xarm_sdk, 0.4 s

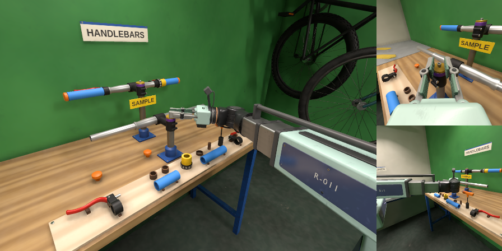R 726 -102 989, 69 72 3, 72 -69 0, 23. Base. Camera 212 314 1242, 65 -63 -42, -68 -73 3
arm.set_servo_cartesian([725.9, -101.7, 988.8, 3.9, -88.3, -137.9])
arm.set_gripper_position(204)
base.move(0.0, 0.0, 0.0)

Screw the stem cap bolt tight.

arm.set_servo_cartesian([715.2, -113.0, 989.4, 31.5, -88.3, -165.5])
arm.set_gripper_position(202)
base.move(-0.1, 0.0, 0.0)
